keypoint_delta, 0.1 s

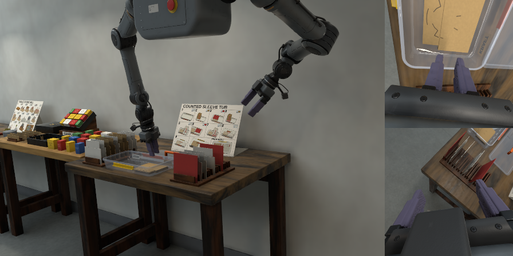R 218 256 1701, -66 74 15, -14 -32 94, 94. L -219 490 1966, 14 98 17, 62 -22 75, 22. Base. Camera 1398, -1 19 98, 100 6 0

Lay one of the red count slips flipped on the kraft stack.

R500500500 L569474504490506486489500486 B500500500
